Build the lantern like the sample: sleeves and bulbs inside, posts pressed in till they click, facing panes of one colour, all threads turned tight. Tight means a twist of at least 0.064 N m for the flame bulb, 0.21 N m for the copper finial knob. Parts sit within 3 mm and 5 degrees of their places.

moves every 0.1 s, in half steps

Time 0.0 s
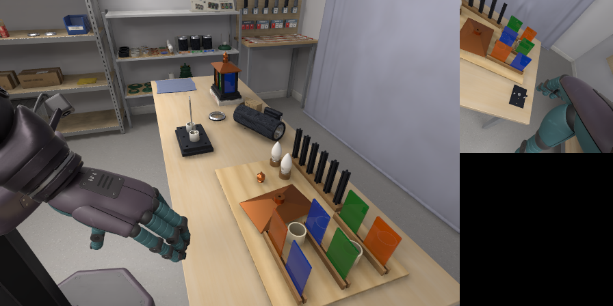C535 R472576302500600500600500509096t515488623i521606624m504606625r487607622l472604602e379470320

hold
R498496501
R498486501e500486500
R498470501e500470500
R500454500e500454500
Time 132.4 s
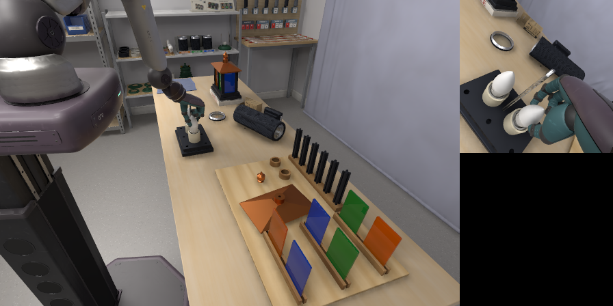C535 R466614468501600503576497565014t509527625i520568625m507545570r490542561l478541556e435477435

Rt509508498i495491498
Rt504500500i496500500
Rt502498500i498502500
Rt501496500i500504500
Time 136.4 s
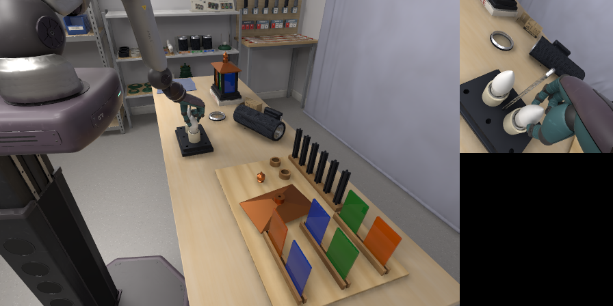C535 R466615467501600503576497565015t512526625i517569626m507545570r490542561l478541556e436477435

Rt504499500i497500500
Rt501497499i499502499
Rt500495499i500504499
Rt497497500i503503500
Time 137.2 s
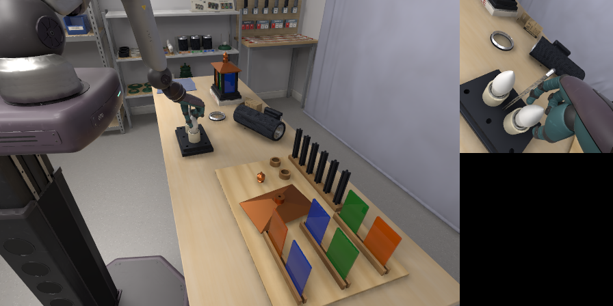C535 R466615468501600503576497565013t496527624i532566625m507545570r490542561l478541556e436477435

Rt500510500i500491499
Rt507510500i495491498
Rt508509500i494491498
Rt508504500i495493498
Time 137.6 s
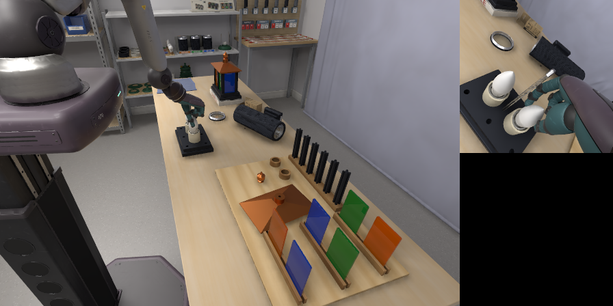C535 R466615468501600503576497565004t499535625i531562625m507545570r490542561l478541556e436477435

Rt508503500i494494498
Rt509503500i493494498
Rt510504499i493495498
Rt511505498i493494497
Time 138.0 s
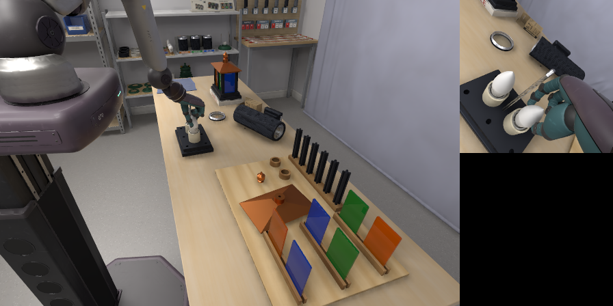C535 R466615468501600503576497565010t502530625i527565626m507545570r490542561l478541556e436477435

Rt511506498i492494497
Rt511507497i493493497
Rt510508498i494492498
Ri496491498
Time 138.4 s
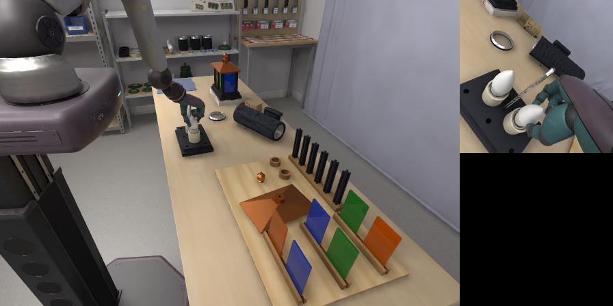C535 R466615467501600503576497565015t513526625i516568625m507545570r490542561l478541556e436477435

Rt502498500i497502500
Rt500495500i499505500
Rt499496500i502505500
R499500498t493498500i508502500
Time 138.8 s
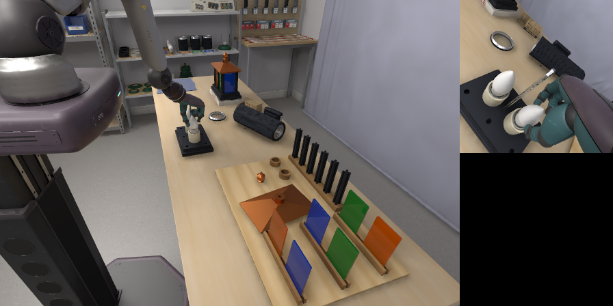C535 R466615468501600503576497565021t514522625i516573625m507545570r490542561l478541556e436477435

R499500498t486503500i513497500
Rt483508500i516492500
Rt488509500i511491500
Rt497509499i504491499
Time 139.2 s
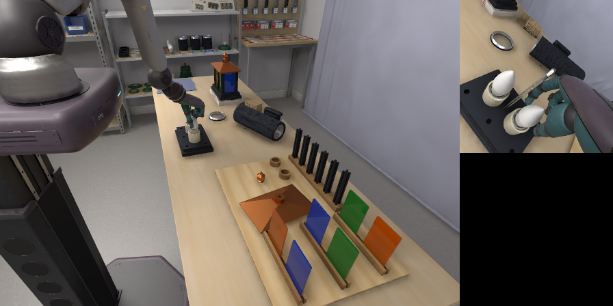C535 R466615468501600503576497565011t496529625i533564625m507545570r490542561l478541556e436477436

Rt505510499i497491498
Rt508510499i494490498
Rt508505500i494493498
Rt508505500
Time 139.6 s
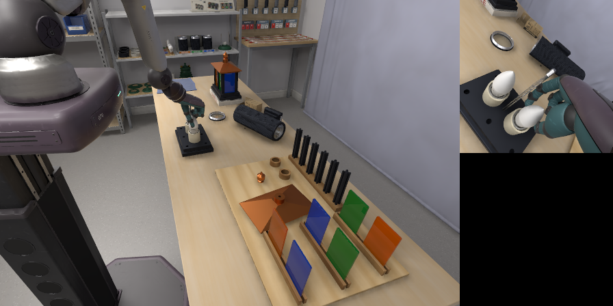C535 R466615468501600503576497565006t499533624i531562625m507545570r490542561l478541556e436477436

Rt509504500i494494498
Rt510504499i493494498
Rt511505499i492494498
Rt512506498i492494497
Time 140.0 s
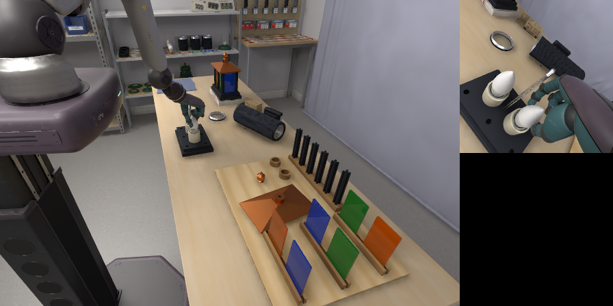C535 R466615468501600503576497565011t503529625i526565626m507545570r490542561l478541556e436477436

Rt511507498i492493497
Rt510508498i493492498
Rt508509498i495491498
Rt503499500i497500500
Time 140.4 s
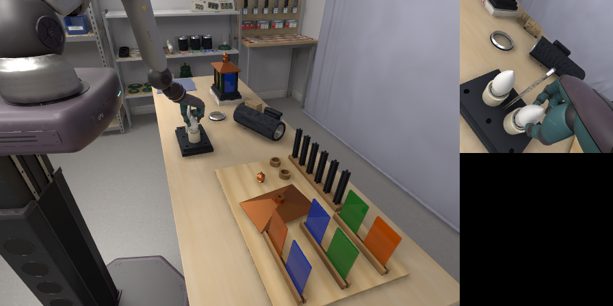C535 R466615467501600503576497565015t514526625i515568625m507545570r490542561l478541556e436477436

Rt501496499i499503499
Rt500495499i500504499
Rt496497500i505503500
Rt489501500i511499500
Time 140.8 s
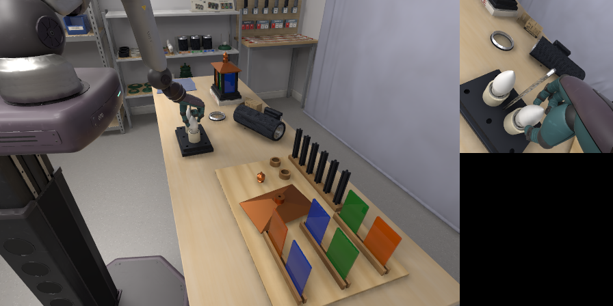C535 R466615468501600503576497565022t512522624i518572625m507545570r490542561l478541556e436477436

Rt484506500i516494500
Rt485509500i514492500
R499500498t493509500i507492500
Rt502510500i499491499
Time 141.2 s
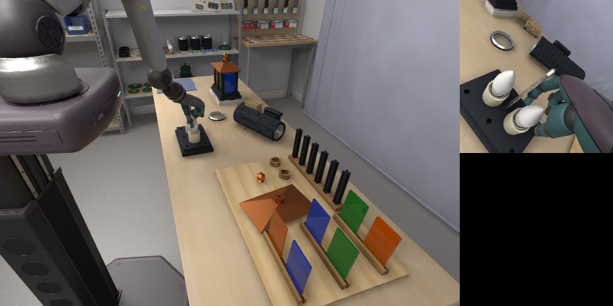C535 R466615468501600503576497565009t496531624i533564625m507545570r490542561l478541556e436477436

Rt507511499i494490498
Rt509507500i494492498
Rt508504500
Rt508504500i494494498
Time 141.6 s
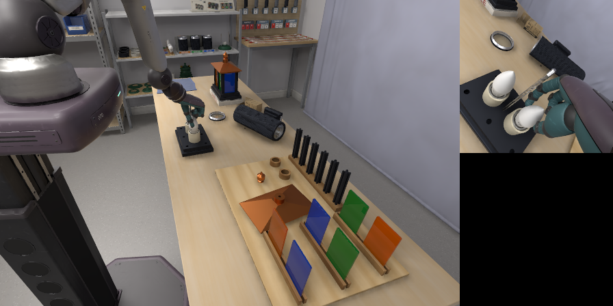C535 R466615468501600503576497565006t500533625i531562625m507545570r490542561l478541556e436477436

Rt509504499i494494498
Rt510504499i493494498
Rt511505498i492494497
Rt511506498i492494497
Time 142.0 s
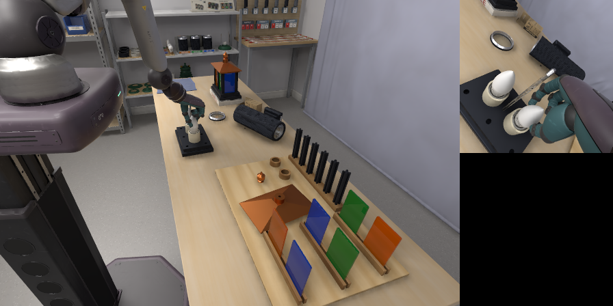C535 R466615468501600503576497565013t507528625i523567625m507545570r490542561l478541556e436477436

Rt510507498i492493498
Rt509508498i494492498
Rt504499500i496500500
Rt502497500i499502500
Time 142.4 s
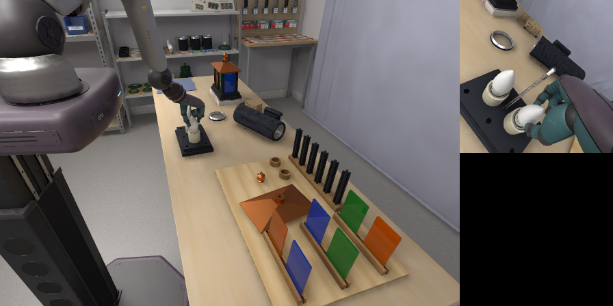C535 R466615467501600503576497565016t514525625i515569625m507545570r490542561l478541556e436478436

Rt501495500i500505500
Rt498497500i502504500
Rt491499500i508501500
Rt485504500i514496500
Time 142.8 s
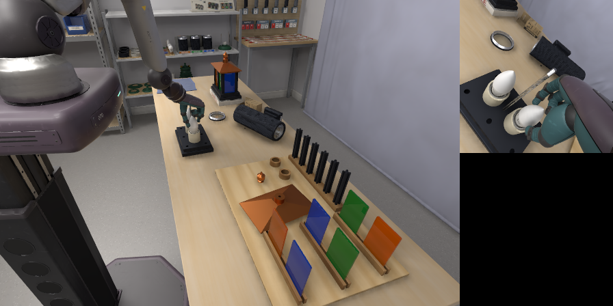C535 R466615468501600503576497565021t509522625i521572626m507545570r490542561l478541556e436477436

Rt484508499i516492499
Rt490509499i510491499
Rt498509499i502491499
Rt505510500i495491499
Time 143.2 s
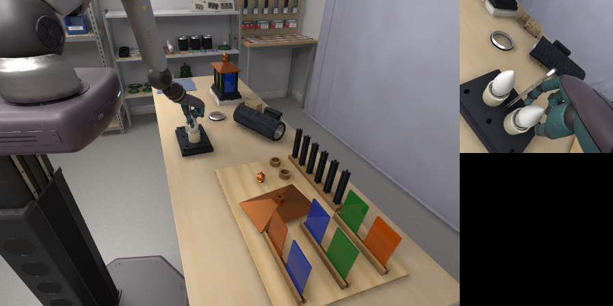C535 R466615468501600503576497565006t497532624i533562625m507545570r490542561l478541556e436477436

Rt508510500i494490498
Rt508505501i495493499
Rt508504500i495494498
Rt509503500i494495498
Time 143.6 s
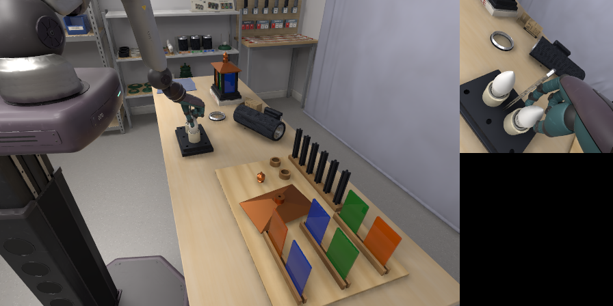C535 R466615468501600503576497565006t501533625i530563625m507545570r490542561l478541556e436477436

Rt510503499i493495498
Rt510504498i492495497
Rt511505498i492494497
Rt511506498i493493497
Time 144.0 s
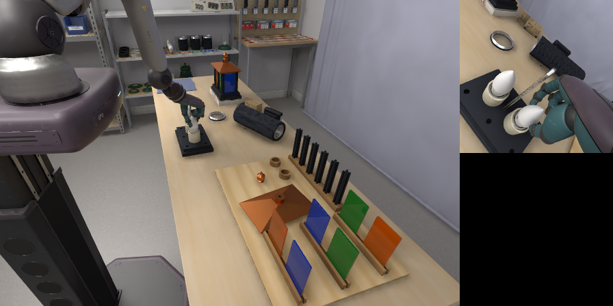C535 R466615468501600503576497565013t508528624i522567625m507545570r490542561l478541556e436477436

Rt510507498i494492498
Rt508508498i495491498
Rt503498500i497501500
Rt501496500i499504500
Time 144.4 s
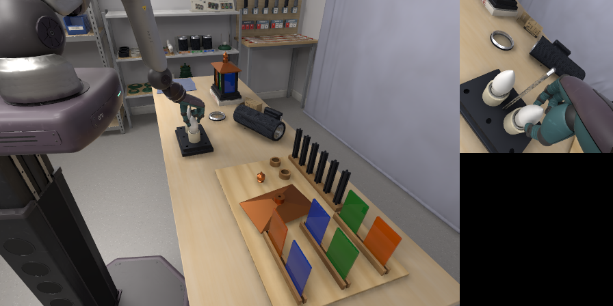C535 R466615467501600503576497565017t514525625i515569625m507545570r490542561l478541556e436478436

Rt499496500i501505500
Rt495498500i506502500
R499500498t487502500i512498500
Rt484506500i516493500
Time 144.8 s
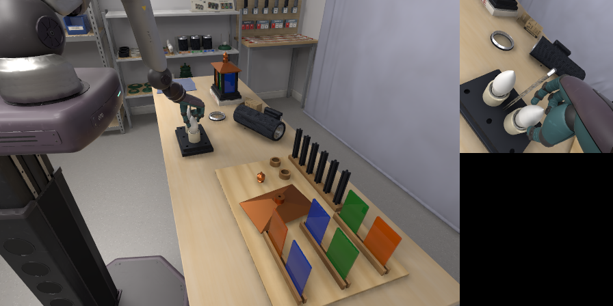C535 R466615468501600503576497565019t505523625i524571625m507545570r490542561l478541556e436478436

Rt486508500i513492500
Rt495509499i505492499
Rt503510499i498491498
Rt508511499i494490498
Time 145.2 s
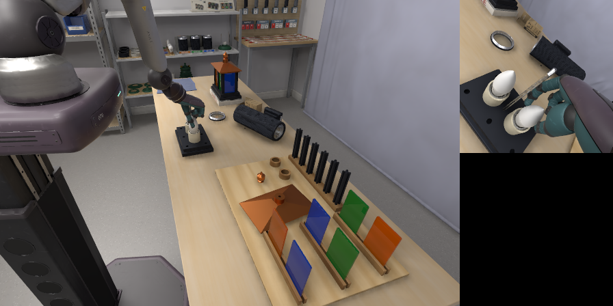C535 R466615468501600503576497565005t498534624i533562625m507545570r490542561l478541556e436478436

Rt508505500
Rt508504500i494493498
Rt509504500i494494498
Rt509504500i493494498
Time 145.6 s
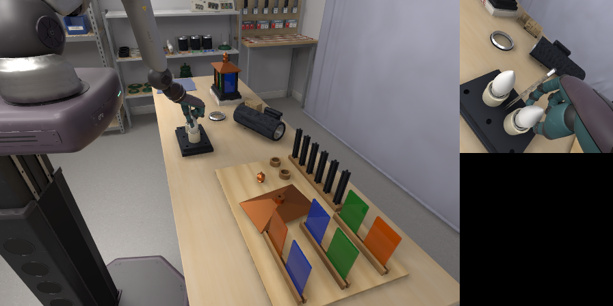C535 R466615468501600503576497565007t501532624i529564625m507545570r490542561l478541556e436478436

Rt510504499i492494498
Rt512505498i492494497
Rt512506498i492493497
Rt511507498i493492497
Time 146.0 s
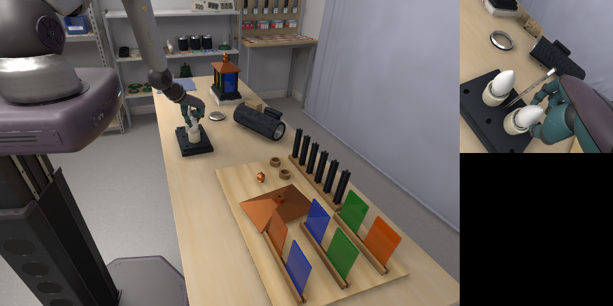C535 R466615468501600503576497565013t508528624i520567625m507545570r490542561l478541556e436478436

Rt510508498
Rt506498500i497501500
Rt505496500i499504500
Rt504495500i499505500
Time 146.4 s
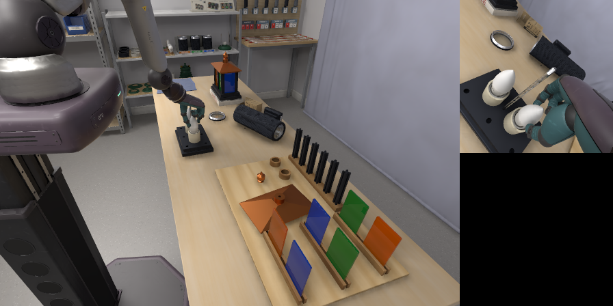C535 R466615467501600503576497566018t513524624i515570625m507545570r490542561l478541556e436478436

Rt499497500i503503500
Rt490500500i509500500
Rt484505500i515495500
Rt484508500i515492500
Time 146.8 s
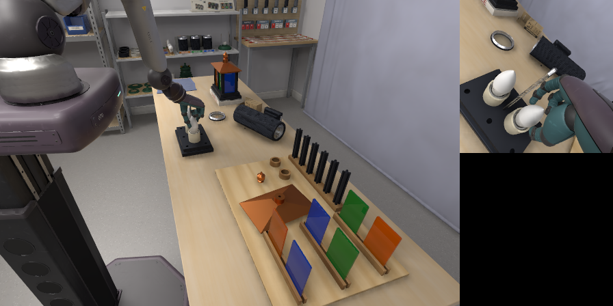C535 R466615468501600503576497565017t501525625i528569625m507545570r490542561l478541556e436478436

Rt491509500i508492500
Rt500510500i500491499
Rt507511499i495490498
Rt508510499i494491498
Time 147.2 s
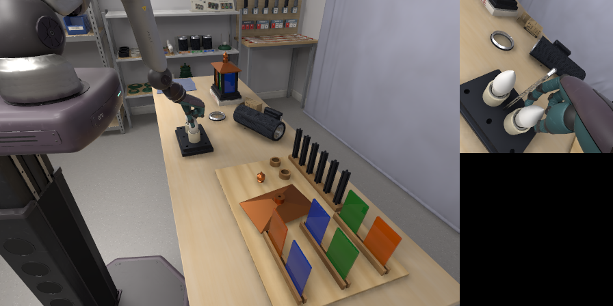C535 R466615468501600503576497565004t498534624i531561625m507545570r490542561l478541556e436478436

Rt508504500i495493499
Rt508504500i495494498
Rt509503500i494495498
Rt511503499i493496497
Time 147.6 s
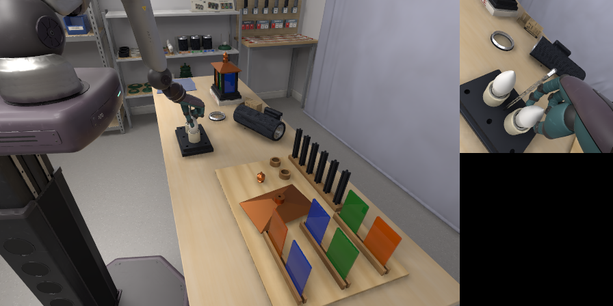C535 R466615468501600503575497566006t500533624i528563625m507545570r490542561l478541556e436478436

Rt512503499i492496498
Rt513504499i492495498
Rt513505499i493494498
Rt513506498i494493498
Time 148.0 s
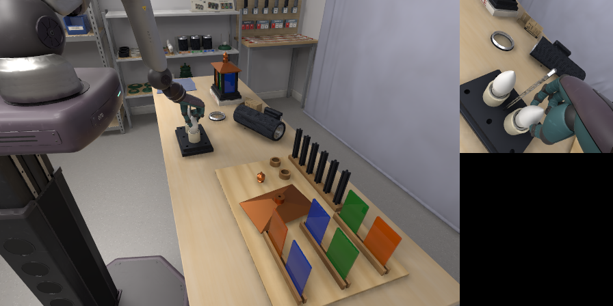C535 R466615468501600503575497566012t507528624i519567625m507545570r490542561l478541556e436478436

Ri496493498
Rt507497500i497503500
Rt505494501i498506500
Rt503495501i500505500
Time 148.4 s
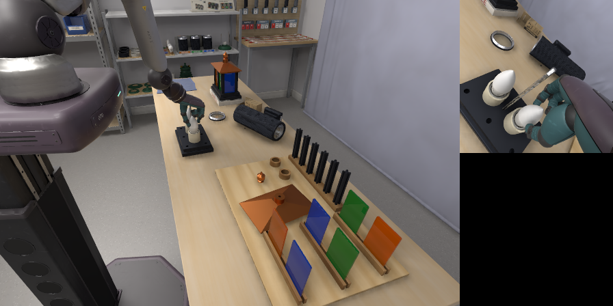C535 R466615467501600503575497566020t514524624i515572625m507545570r490542561l478541556e436478436

Rt494498500i506501500
Rt487503500i513497500
Rt484507500i516492500
Rt488509500i512491500
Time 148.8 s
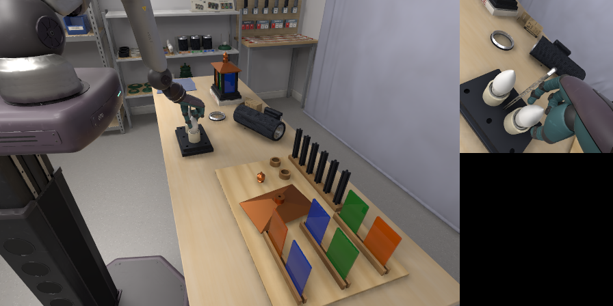C535 R466615468501600503576497565015t499526625i531567626m507545570r490542561l478541556e436478436

Rt496509499i503491499
Rt504510499i496491498
Rt508510500i494490498
Rt508505500i494492498
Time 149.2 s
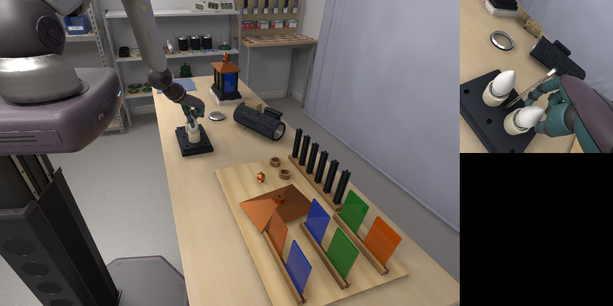C535 R466615468501600503576497565004t498534624i532562625m507545570r490542561l478541556e436478436

Rt509504500i495493498
Rt509504500i494494498
Rt510503499i493494497
Rt512503499i492495497
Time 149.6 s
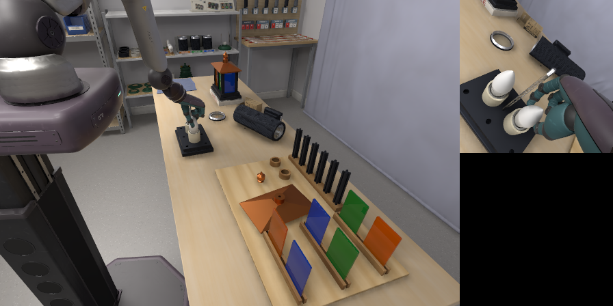C535 R467615468501600503576497565007t500533624i527564625m507545570r490542561l478541556e436478436

Rt513503499i492495497
Rt514504499i493494498
Rt515505499i494494498
Rt513506499i495493498
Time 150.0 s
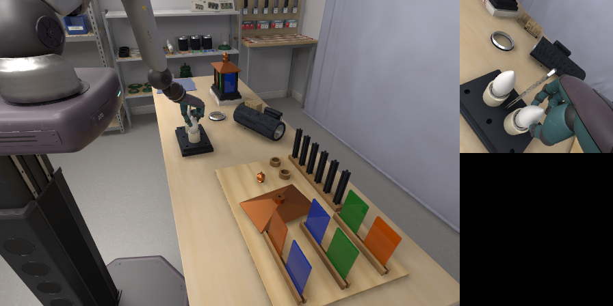C535 R466615468501600503575497566012t508528624i518567625m507545570r490542561l478541556e436477436

Rt508497501i496502500
Rt506494500i497505500
Rt505494500i499505500
R499498498t497497500i504502500
